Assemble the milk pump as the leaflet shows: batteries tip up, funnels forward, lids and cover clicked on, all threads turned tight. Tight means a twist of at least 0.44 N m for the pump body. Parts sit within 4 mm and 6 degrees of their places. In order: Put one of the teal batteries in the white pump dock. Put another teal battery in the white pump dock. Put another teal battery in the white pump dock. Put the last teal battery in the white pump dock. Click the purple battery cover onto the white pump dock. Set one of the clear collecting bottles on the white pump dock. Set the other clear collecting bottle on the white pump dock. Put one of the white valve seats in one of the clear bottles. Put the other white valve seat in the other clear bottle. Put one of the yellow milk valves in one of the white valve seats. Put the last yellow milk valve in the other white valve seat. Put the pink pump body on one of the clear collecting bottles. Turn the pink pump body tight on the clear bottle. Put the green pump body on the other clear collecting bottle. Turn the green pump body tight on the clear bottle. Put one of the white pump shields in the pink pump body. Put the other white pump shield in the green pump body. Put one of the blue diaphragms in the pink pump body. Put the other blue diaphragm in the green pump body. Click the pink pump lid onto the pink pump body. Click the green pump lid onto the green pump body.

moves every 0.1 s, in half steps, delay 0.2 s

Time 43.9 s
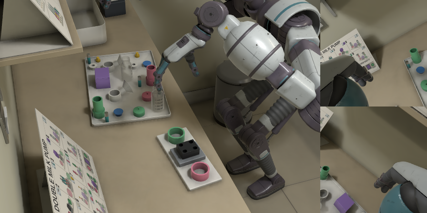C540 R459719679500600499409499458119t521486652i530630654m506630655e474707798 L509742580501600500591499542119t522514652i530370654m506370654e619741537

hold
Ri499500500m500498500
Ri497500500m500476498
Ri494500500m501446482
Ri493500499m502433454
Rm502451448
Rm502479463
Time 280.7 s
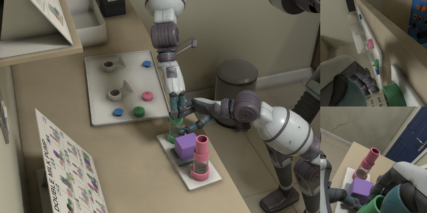C540 R508766568503600497508497400034t521530653i534583654m509585654e509662698 L510787570416538461542500409041t521474653i534412655m509412654e662816553

Rt500495500m500506500
Rt501498500i500504500m500504500
R500500498500498500500m500501500
R500502498500478500500
R500502500500454500500e470600518
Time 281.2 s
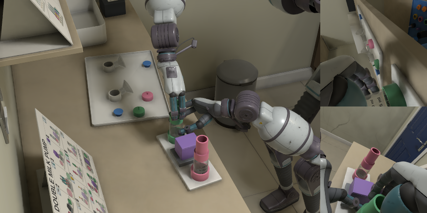C540 R508766568503600497508497400045t521525653i534590654m509591654e509662698 L511787570416538461542500409041t521474653i534412655m509412654e662816553

R498504502500436498500e472606506
R496500500500426498500
R500502500500418498500e482580456
R500494496500410498500 Lt506464489
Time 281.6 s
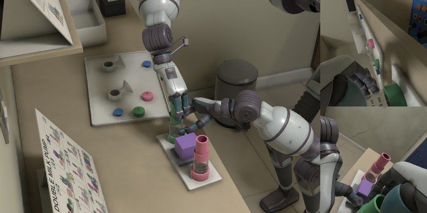C540 R508766569503600498543497410044t521525653i534590654m509590654e503683698 L510787571416538461542500409041t521474653i534412655m509412654e662817553

R502500496502404498500e494542406
R500504496502402498500e500530390
R498500496502402500500e506518384
R500500496502402500500e512510386
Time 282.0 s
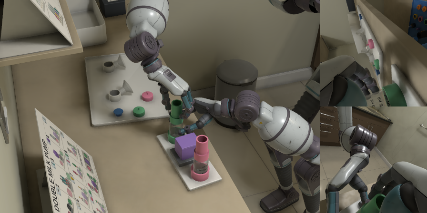C540 R508766569503600500590497457044t522525653i534590654m509590654e502693681 L511787570416538461542500409041t522474653i534412655m509412654e662816553

R502500498502402500500e518498394
R502496498502402502500
R500496498504408502500e522492414
R502500498504424502500
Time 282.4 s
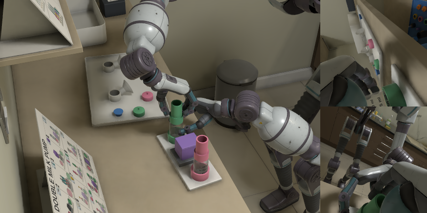C540 R508766568503600501596497528044t522525653i534590654m509590654e504695660 L510787570416538461542500409041t522474653i534412655m509412654e662816553

R500498498504448502500e514488458
R500500500502474502500
hold
R500500500
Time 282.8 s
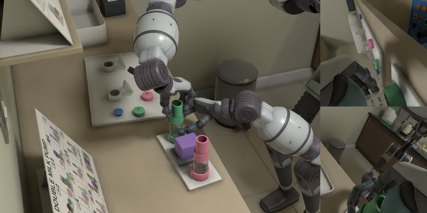C540 R508766568501600503572497569044t522525653i534590654m509590654e507693651 L511787570416538461542500409041t522474653i534412655m509412654e662816553

hold
hold
Rt500502500i500499500m500499500
Rt500505500i500495500m500496500
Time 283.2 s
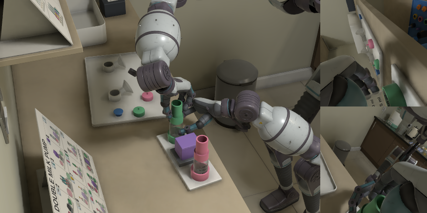C540 R508766568500600504571497570044t522525653i534590654m509590654e507693651 L511787570416538461542500409041t522474653i534412655m509412654e662816553

Rt500505500m500492500
Rt500505500i500495500m500496500 Lt503464489
Rt500504500i500495500m500495500
Rt499500500i500495500m501500500
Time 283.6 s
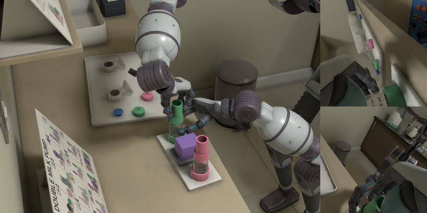C540 R508766568500600504571497570034t522530653i534585654m509585654e507693651 L511787570416538461542500409041t522474653i534412655m509412654e662816553

Rt500503499i499499499m500498499
Rt500508498i499499499m500496498
R500500500500504500500t501510498i499499499
R500500500500522500500i500497499m500495499
R500500500500546500500i500496499e492502528
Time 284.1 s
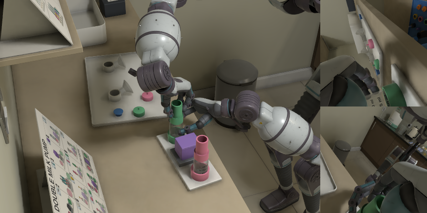C540 R508766568500600504571497570031t522532653i533583654m509584654e507693651 L511787570416538461542500409041t522474653i534412655m509412654e662816553

R498500502500570500500t501509498
R498502502500588500500t500511497i499495499m499494498e480508570
R500504504500596500500t501512497m499493498
R500500502498598500500e482496604
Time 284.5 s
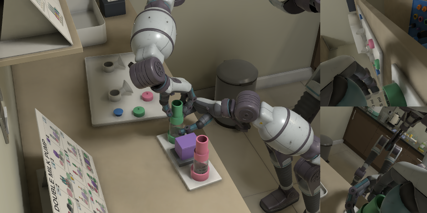C540 R508766568501600504593498537030t522533653i534582654m509584654e504694660 L511787570416538461542501409041t522474653i534412655m509412654e662816553

R500500502498600500500
R500502502498600500500e492484612
R500504502496598500500e498474608
R500502502496596500500
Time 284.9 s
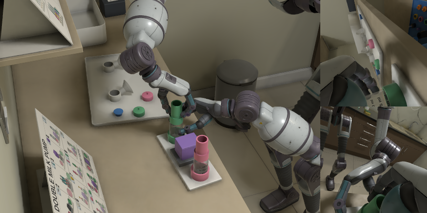C540 R508766568503600503594499465029t522533653i533582654m508583654e502692682 L511787570416538461542501409041t522474653i534412655m509412654e662816553

R502502502496592500500e510452586
R502502502496584500500
R502502500498576500500e522412532
R502504500498566500500
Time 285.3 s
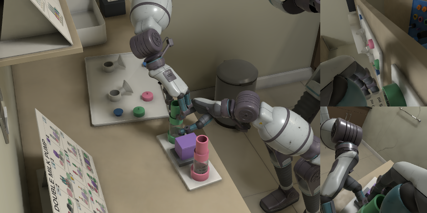C540 R508766568503600500549498413029t522533653i533582654m508583654e504681699 L510787570416538461542501409041t522474653i534412655m509412654e663815553

R500502500498550502500
R500502500500524502500
hold
hold
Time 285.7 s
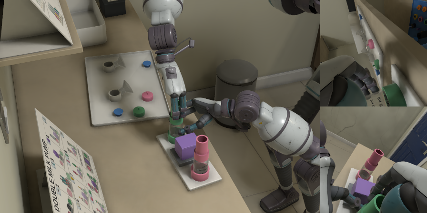C540 R509766568503600497509497400029t522533653i533582654m508583654e508664698 L511787570416538461542501409041t521474653i534412655m509412654e662816553

R498502502500500500500t500510498i500497500m500495499
Rt500504500i500499500m500498500
Rt500499500i500500499m500501500
Ri500501500
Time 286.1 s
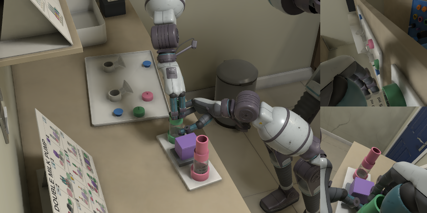C540 R508766568503600497508497400030t522532653i534582654m508583654e508664698 L510787570416538461542500409041t521474653i534412655m509412654e662816553

Rt500499500m500501500
Ri500501500m500501500
Rt500497500i500503500m500503500
Rt500496500i500505500m500505500
Rt500497500m500503500
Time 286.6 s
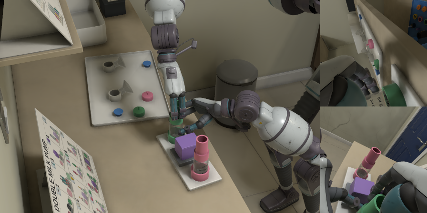C540 R508766568503600497508497400034t522530653i534584654m508585654e508664698 L510787570416538461542500409041t521474653i534412655m509412654e662816553

Rt500498500i500503500m500503500
R500500500500498500500
R500500498500478500500t500499500i500501500e484548512
R500500500500454500500
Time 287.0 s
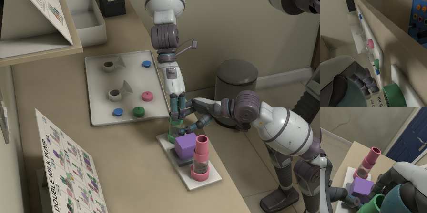C540 R508766568503600498509497400042t522527653i534589654m509590654e508664698 L511787570416538461542500409041t521474653i534412655m509412654e662816553

R496502502500436498500i500501500e472606502
R496504500500426498500t500499500 Le500502496
R498500496498418498500e484574454
R502504498500410498500
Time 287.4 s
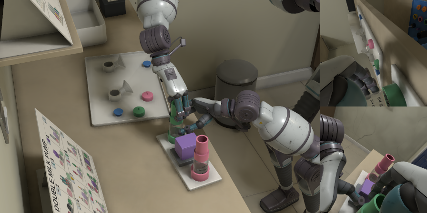C540 R508766569503600499550497413043t522526653i534590654m509590654e503684698 L510787571416538461542500409041t521474653i534412655m509412654e663815553

R500494496500404498500e494538404
R500500498502402500500
R500500496502402500500e506516384
R500500496504402500500e514506386
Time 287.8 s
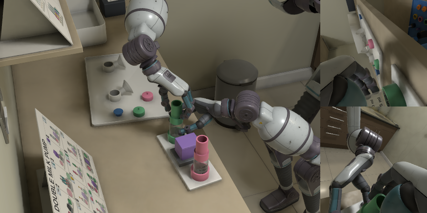C540 R508766569503600500594497465044t522526653i534590654m509590654e501694681 L510787570416538461542500409041t521474653i534412655m509412654e662816552

R500498496502402500500e518498390
R502498496502402502500
R502502498504410502500e522492416
R500498498504426502500
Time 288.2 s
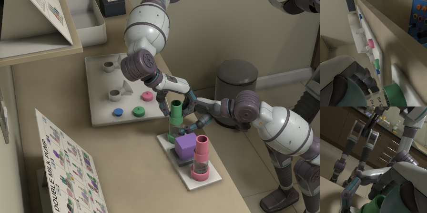C540 R508767568503600501593497537044t522526653i534590654m509590654e504696660 L511787570416538461542500409041t521474653i534412655m509412654e662816552

R500498498504448502500e516476454
R500502500502474502500
R500498500
hold
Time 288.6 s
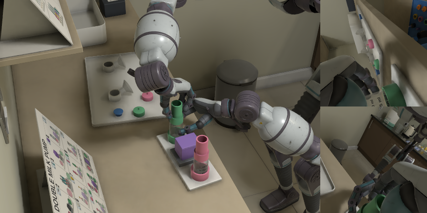C540 R508766568501600503571497570044t522526653i534590654m509590654e507692651 L511787570416538461542501409041t521474653i534412655m509412654e662816552

R500500500
Rt500503500i500498500m501498500
Rt500506500i500495500m501494500
Ri500492500m500491500
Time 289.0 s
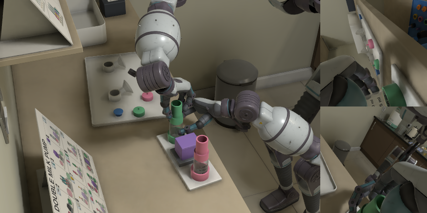C540 R508766568501600504571497570043t522526653i534590654m509590654e507692650 L511787570416538461542500409041t521474653i534412655m509412654e662816552

Ri500497500m500496500
Rt500503500i500496500m500501500
Rt500501500i500501500m500499500
Rt500505499i499498500m500495499
Rt500508498i499497499m500493498
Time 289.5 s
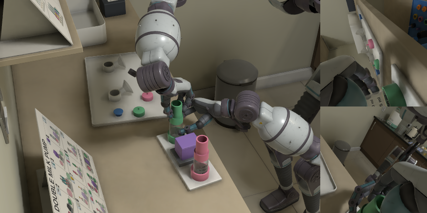C540 R508766568501600504571497570033t522531653i534583654m509585655e507692650 L511787570416538461542500409041t521474653i534412655m509412654e662816552

R500500500500510500500t500505499i500498500m500495499
R500500500500534500500t500507499i500497500m499494499e494500518
R498502500500560500500t501508498m499494498
R498502502500580500500t501509498i499497499e482508558
R498504504500592500500t501511498i499496499m500493498e480502582
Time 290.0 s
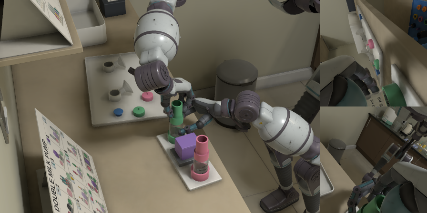C540 R508766568501600504582497557030t521532653i534582654m509583655e506693654 L511787570416538461542501409041t522474653i534412655m509412654e662816552

R498502502498598500500t501512498m500493498
R500502502498600500500t501513497i500495499e484494610
R500502502498600500500
R500504502498598500500e496476610
